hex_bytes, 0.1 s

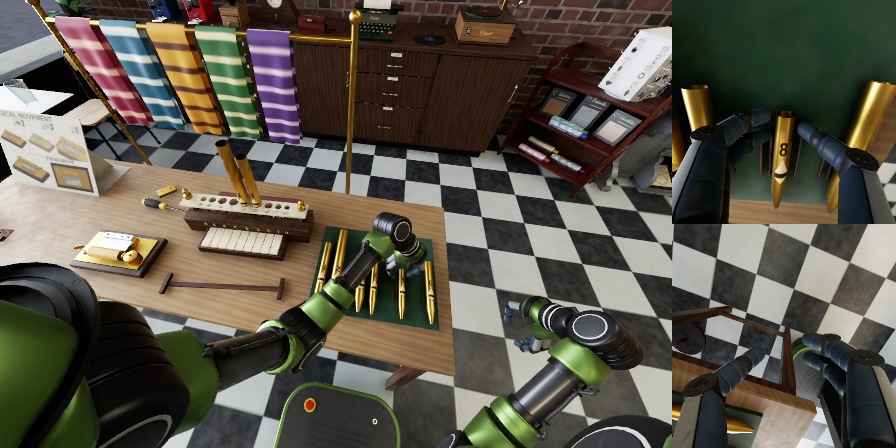R 469 699 196, 9 100 4, 24 1 -97, 39, tips 0 -29 145, 12 28 146, -12 27 146. L 211 744 385, 0 100 0, 99 0 -16, 28, tips 0 24 145, 12 -22 147, -12 -20 146. Base. Head 11 52. Camera 770, 0 79 62, 100 0 0

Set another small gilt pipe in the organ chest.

800800800800800800B05800800800800800800800800800800800800800800800D1E8007CA7FF80084180580083F806800800800800800
